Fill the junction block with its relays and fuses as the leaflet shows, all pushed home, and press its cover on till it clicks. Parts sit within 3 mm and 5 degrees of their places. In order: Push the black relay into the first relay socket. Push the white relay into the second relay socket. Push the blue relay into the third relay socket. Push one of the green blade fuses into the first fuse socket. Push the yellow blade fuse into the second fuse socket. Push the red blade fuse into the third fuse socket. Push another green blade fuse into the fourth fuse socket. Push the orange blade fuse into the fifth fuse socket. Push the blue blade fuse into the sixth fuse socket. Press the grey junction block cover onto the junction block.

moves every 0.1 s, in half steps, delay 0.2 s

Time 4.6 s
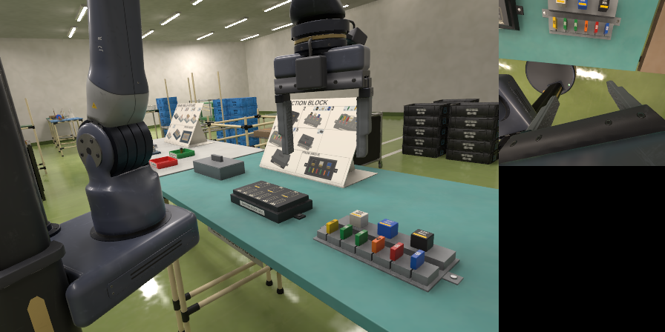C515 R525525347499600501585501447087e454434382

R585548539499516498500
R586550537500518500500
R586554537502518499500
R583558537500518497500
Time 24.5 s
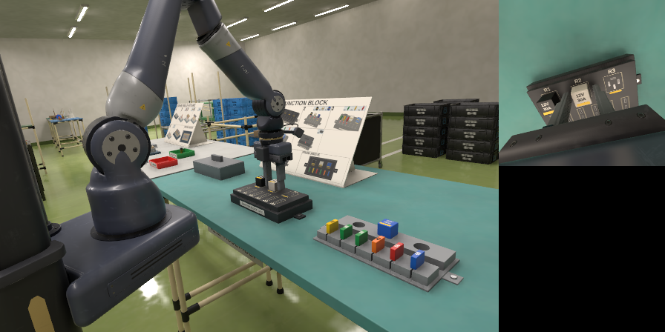C515 R512570446500600500559500419042e470443419

R500472497
R502462493
R509466486
R516478475
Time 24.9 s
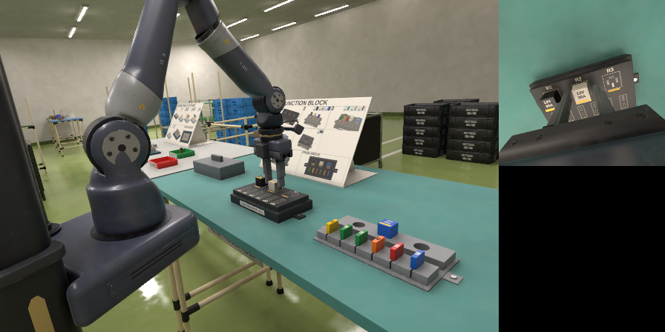C515 R512567447500600500559500419042e468441418

R528490461
R538498448
R549500432
R558500421
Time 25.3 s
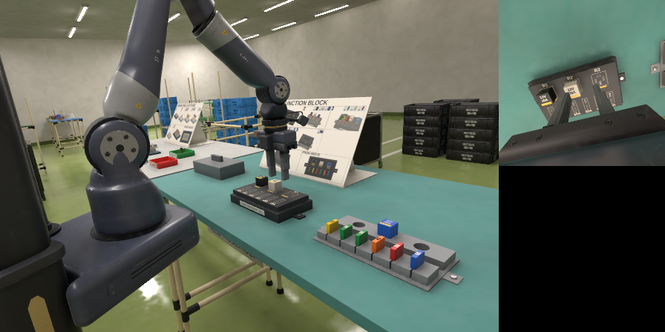C515 R516562441500600500559501419042e467440413

R561500416
R565500413
R565500413497500500500
R566498412
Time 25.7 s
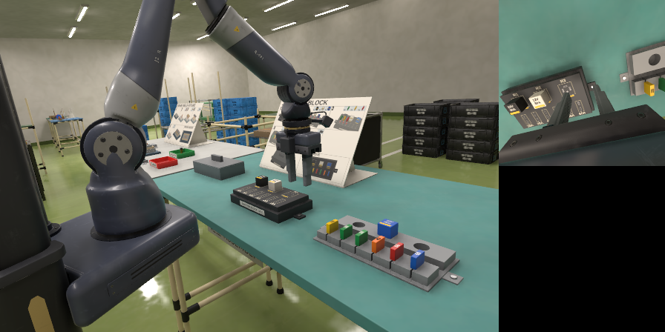C515 R529562425499600501559501419042e473441407

R563498412
R563500412
R561500416
R560500420
